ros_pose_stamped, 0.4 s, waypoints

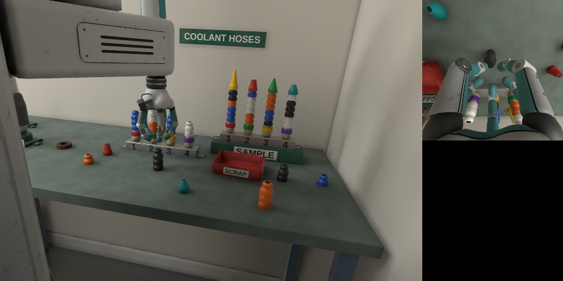R 342 216 974, 0 0 -100, 36 93 0, 40, tips 0 -28 147, 27 -9 147, 16 23 147, -17 23 147, -27 -9 147. Base. Camera -85 -428 1231, 68 65 -33, 70 -71 6
pose: {position: {x: 0.3417, y: 0.2158, z: 0.9738}, orientation: {x: -0.182, y: -0.983, z: -0.001, w: 0.000}}
gripper: {position: 0.0401}
thumb: {thumb_x: 0.0000, thumb_y: -0.0281, thumb_z: 0.1466}
index: {index_x: 0.0267, index_y: -0.0086, index_z: 0.1470}
middle: {middle_x: 0.0165, middle_y: 0.0225, middle_z: 0.1468}
ring: {ring_x: -0.0165, ring_y: 0.0227, ring_z: 0.1467}
little: {little_x: -0.0267, little_y: -0.0085, little_z: 0.1468}
base: {forward: 0.0000, left: 0.0000, turn_left: 0.000}

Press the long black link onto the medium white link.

pose: {position: {x: 0.3356, y: 0.2056, z: 0.9527}, orientation: {x: -0.182, y: -0.983, z: -0.001, w: 0.000}}
thumb: {thumb_x: 0.0000, thumb_y: -0.0282, thumb_z: 0.1466}
index: {index_x: 0.0270, index_y: -0.0087, index_z: 0.1471}
middle: {middle_x: 0.0169, middle_y: 0.0226, middle_z: 0.1471}
ring: {ring_x: -0.0168, ring_y: 0.0223, ring_z: 0.1471}
little: {little_x: -0.0265, little_y: -0.0086, little_z: 0.1470}
base: {forward: 0.0001, left: 0.0000, turn_left: 0.000}
